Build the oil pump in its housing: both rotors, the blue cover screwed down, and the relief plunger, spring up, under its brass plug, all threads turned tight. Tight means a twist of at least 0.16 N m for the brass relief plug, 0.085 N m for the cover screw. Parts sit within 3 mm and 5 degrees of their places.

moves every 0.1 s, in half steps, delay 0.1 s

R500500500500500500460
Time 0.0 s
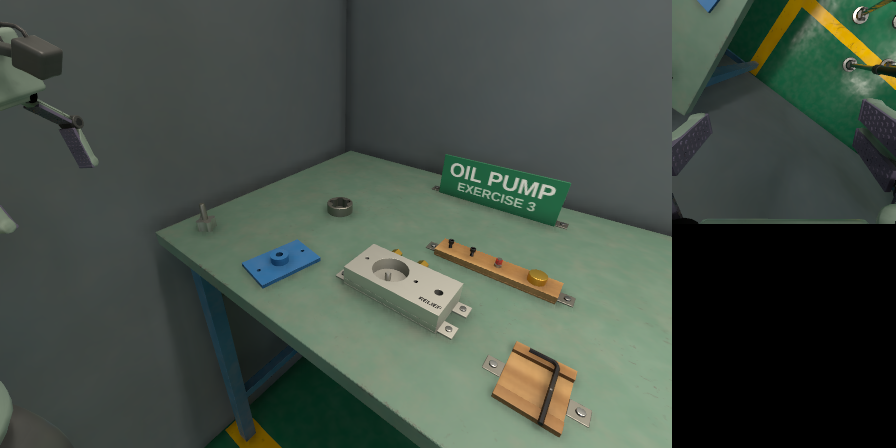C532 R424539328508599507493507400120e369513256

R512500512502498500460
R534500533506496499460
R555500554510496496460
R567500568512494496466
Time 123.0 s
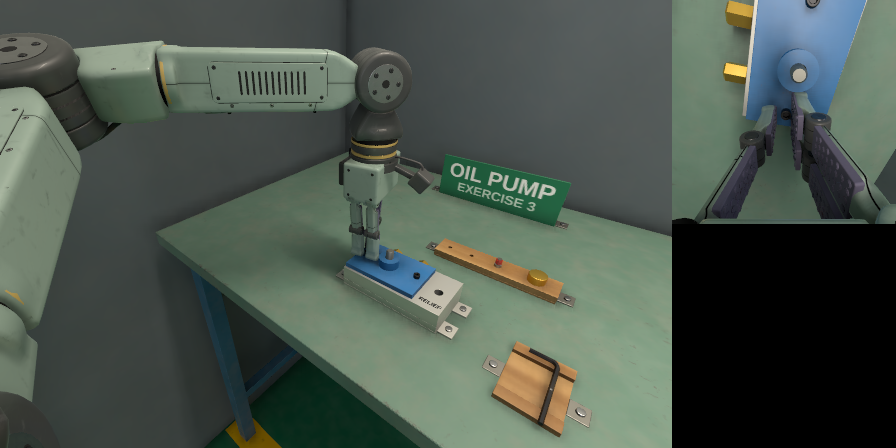C532 R513578359500600500451500413013e425517337

hold
hold
R500500500500514500487
R500500500500532500500
R502500500500558500500
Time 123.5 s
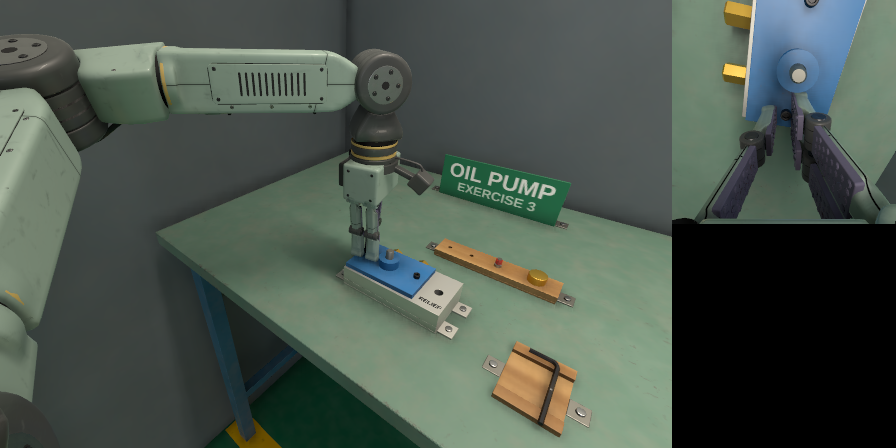C532 R512578359500600500445500416010e425518337

R502500500500580500500
R502500500500592500500
R502500500500594500500
R502500500500596500500
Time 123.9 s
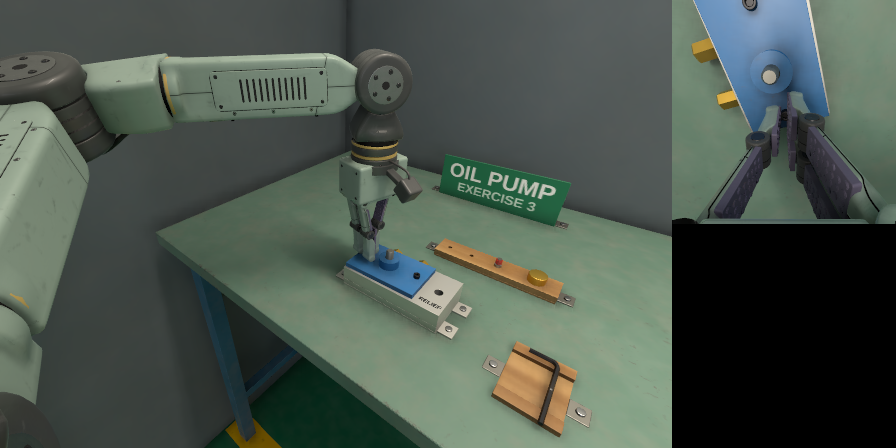C532 R513578359500600500408500462005e425522339

R500500498500594500500
R500500498500596498500
R500500498500594498500
R500500498500586500500
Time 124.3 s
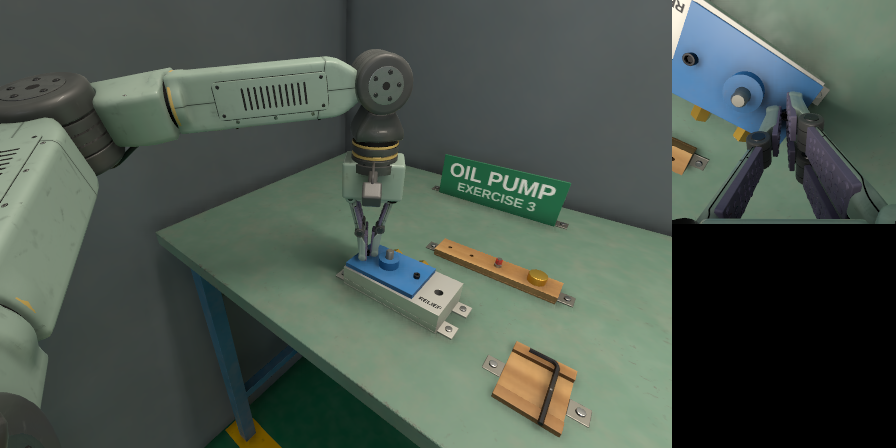C532 R513578358500600500405500531004e425527340

R500500500500574500510
R500500500500544500507
hold
R500500500500502500500
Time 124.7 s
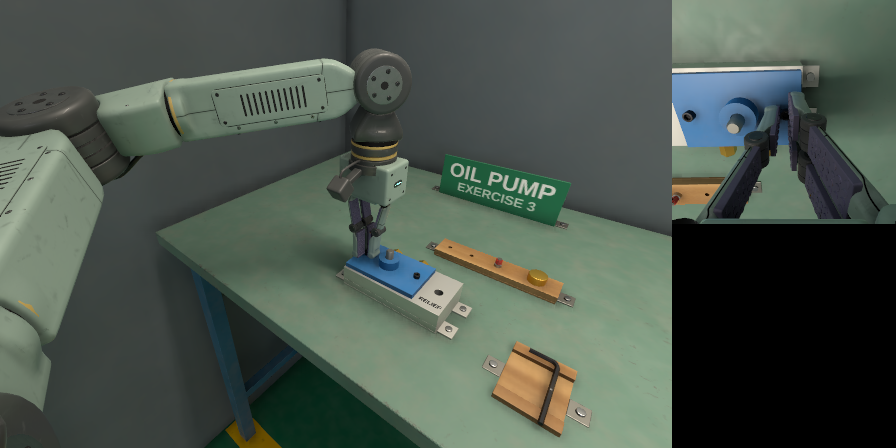C532 R513578358500600500427500569013e425529340

R500500500
hold
hold
R500484500500486500503
R500470500500468500500
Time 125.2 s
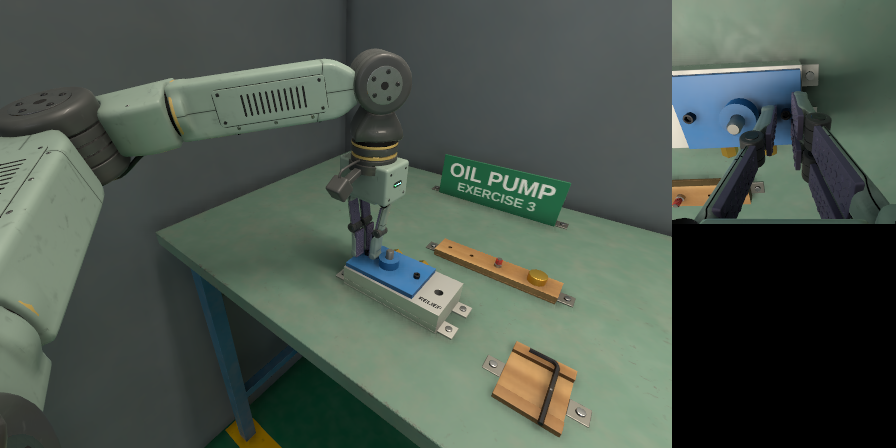C532 R513577358500600500425500566013e425528340

R500476500500438500500
R500492500500410500500
R498500502500398500500
R498500502500394500500
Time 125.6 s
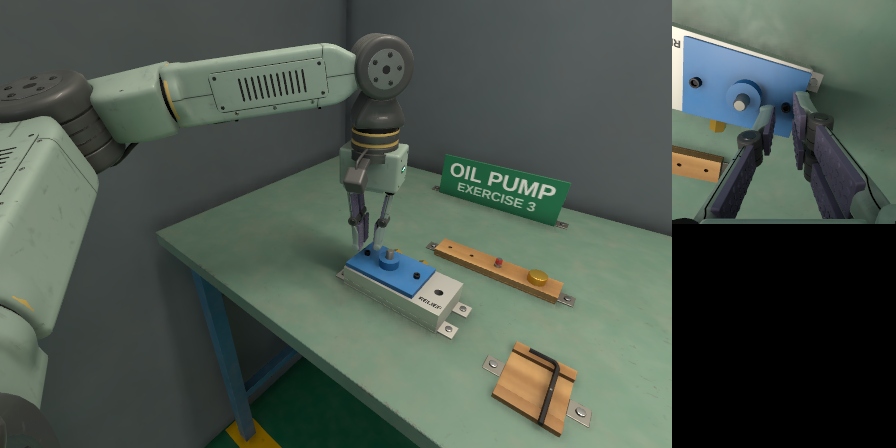C532 R513574358500600500403500523016e425523339

R498500500500392500500
R500500502500392500500
R500500502500394500500
R500498502500394498500
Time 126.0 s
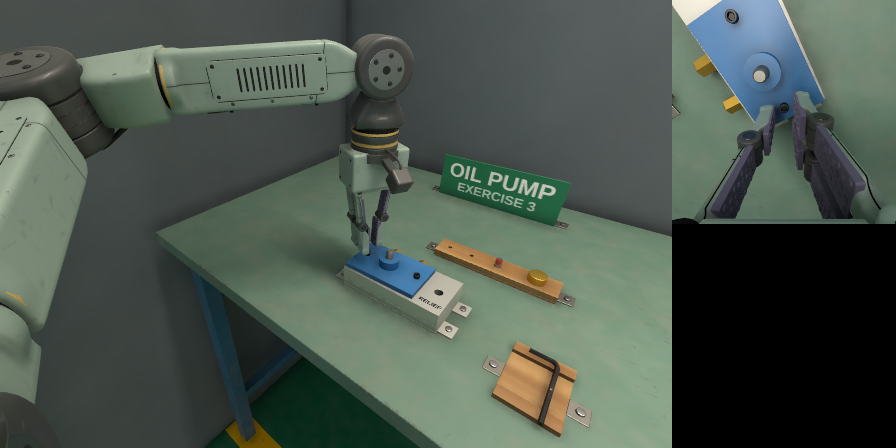C532 R513574359500600500421500438016e425517337

R498500502500394500500
R498500500500394500500e498500498
R498500500500394500500
R498500502500392500500e497494496
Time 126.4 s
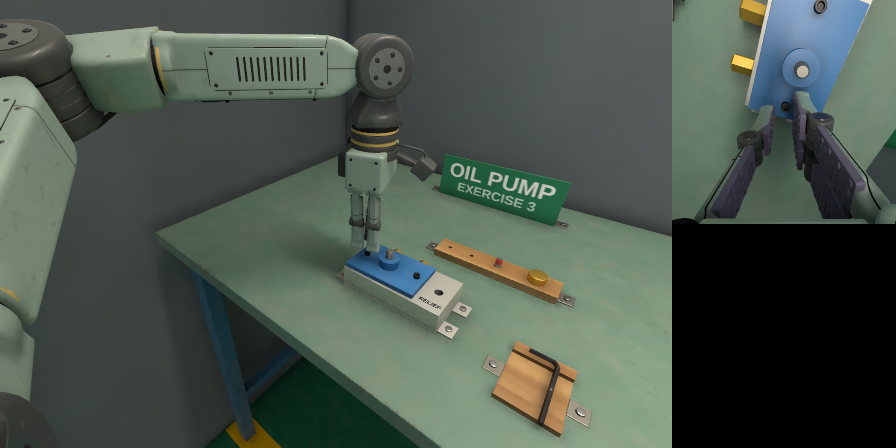C532 R512574359500600500479500402016e425515336

R498498502500392500500e500504502
R500500502500394500500
R498502502500396500500e500500500
R498500502500392500500e498506502
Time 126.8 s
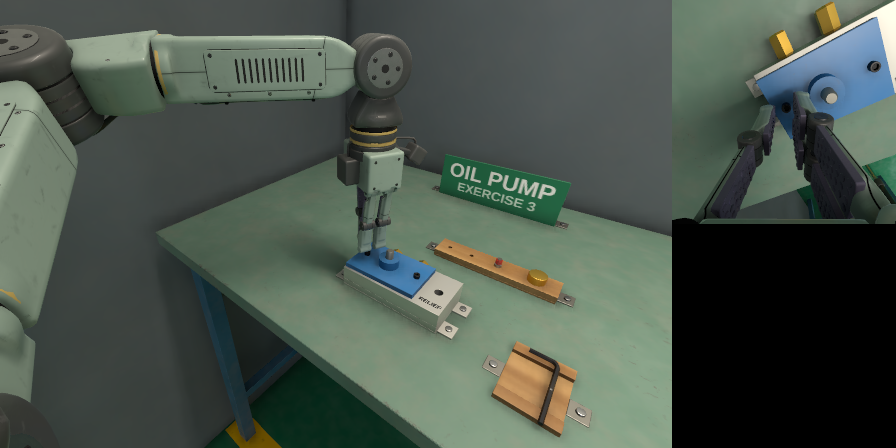C532 R512574360500600500555500417016e425514336

R500500500500394500500
R500500502500394500500e500502500
R498500500500396500500e500508502
R498500502500396500500
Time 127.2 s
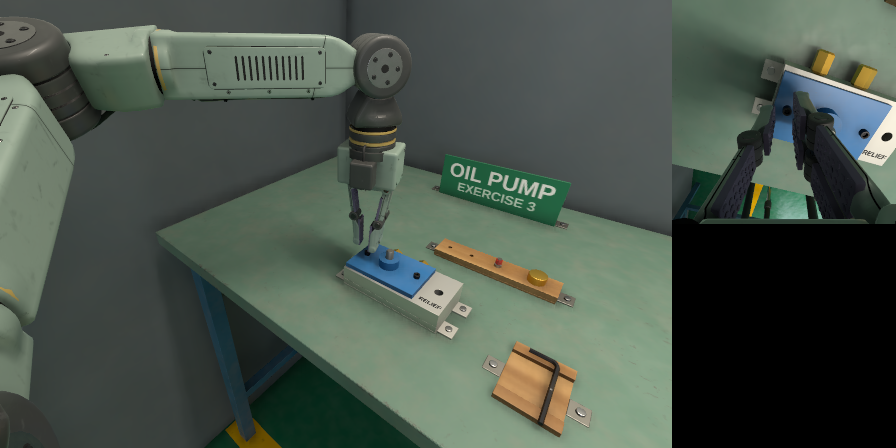C532 R512574360500600500598500481016e424515336

R498498502500410502500e500504502
R500502500500432500500
R500514500500460500500e499512504
R500522500
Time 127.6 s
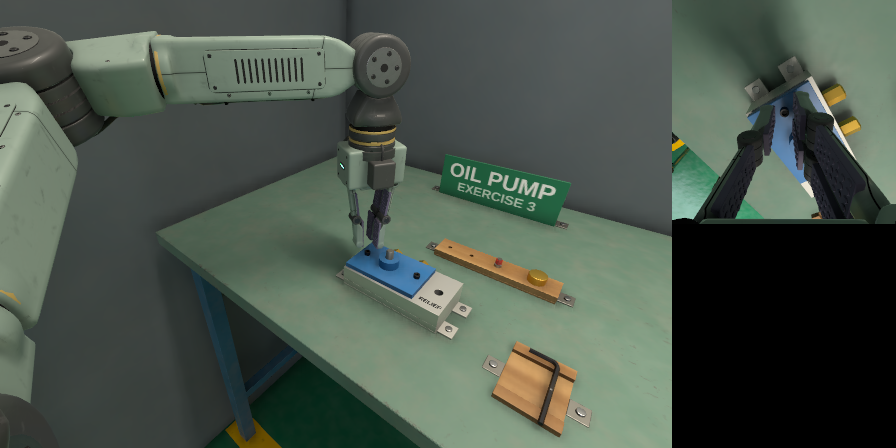C532 R512574360500600500592500539016e424516336

R500520500
R500514500
R500506500
hold
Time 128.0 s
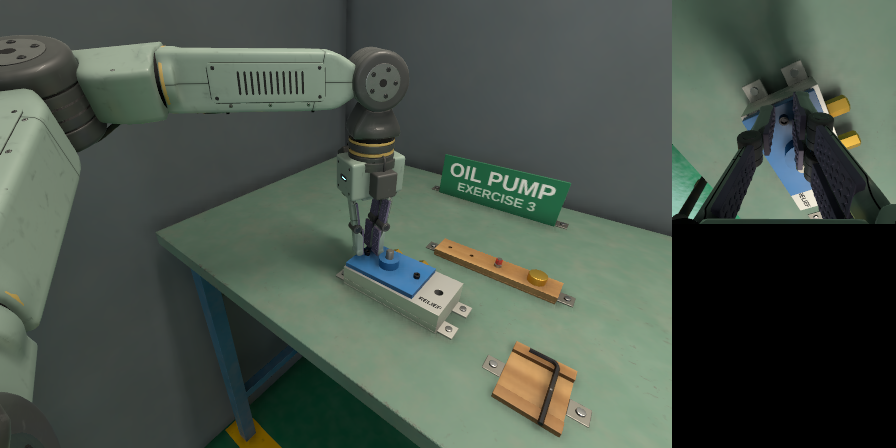C532 R512578360500600500591500541016e424517337

hold
R500500500500514500484
R502500502500530500500
R504500501500548500500
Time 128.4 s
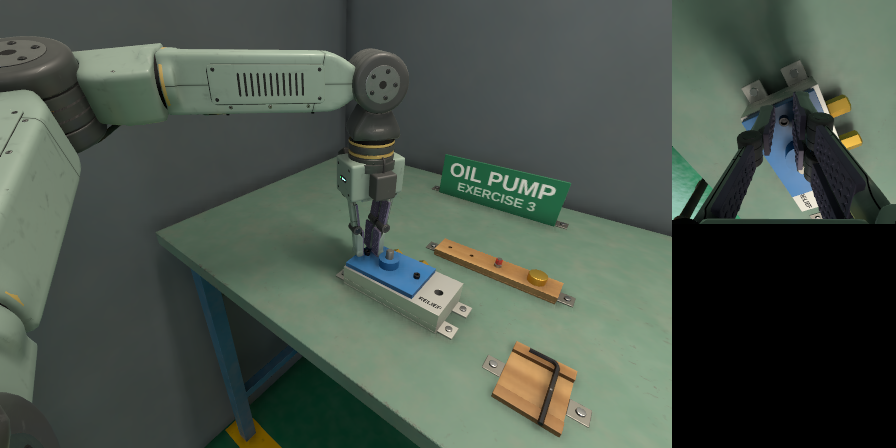C532 R512578360500600500594500535013e424518337

R504500499500560500500
R504500499500566500500
R504500499500568500500
R504500499500570498500
